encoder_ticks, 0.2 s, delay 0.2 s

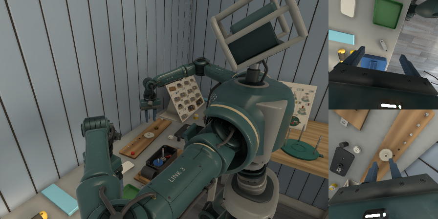R joints 100 26 -112 82 -77 75 -88, 523 -129 981, -1 1 -100, 64 77 0, 32. L joints 123 88 -120 126 -87 91 -51, 327 366 1028, 0 0 -100, -100 -1 0, 99. Torso joints 446. Base. Camera -48 632 1494, 48 -76 -43, -84 -54 1
3188,2344,778,2980,1168,2899,1048,32,3445,3044,680,3486,1056,3086,1466,99,446,0,0,2048

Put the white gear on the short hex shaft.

3118,2317,771,2858,1150,2867,964,32,3444,3045,680,3487,1056,3086,1466,99,446,0,0,2048
